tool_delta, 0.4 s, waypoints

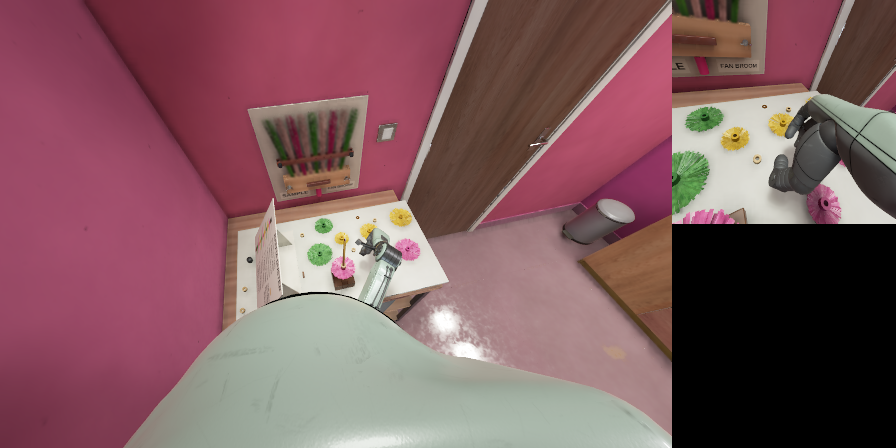R 130 866 492, -37 91 18, 47 1 88, 19, tips 22 29 129, 23 83 130, 8 52 89, -14 49 80. Base. Head -14 55. Camera 998, 0 82 57, 100 0 0

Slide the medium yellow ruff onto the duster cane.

R498635582481498540500t500500500i499500500m500500500r500500500 B500500500 E500500
